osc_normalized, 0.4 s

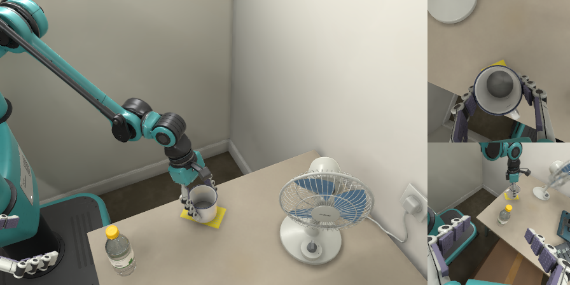R 189 -427 927, 64 36 -68, 50 -86 2, 116. L 567 -327 701, 21 -30 -93, -82 -58 0, 74. Camera 377 -906 1590, 25 64 -73, 93 -37 -1

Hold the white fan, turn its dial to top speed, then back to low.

[0.000, 0.000, 0.000, 0.000, 0.000, 0.000, -1.00, 0.000, 0.000, 0.000, 0.000, 0.000, 0.000, -1.00]
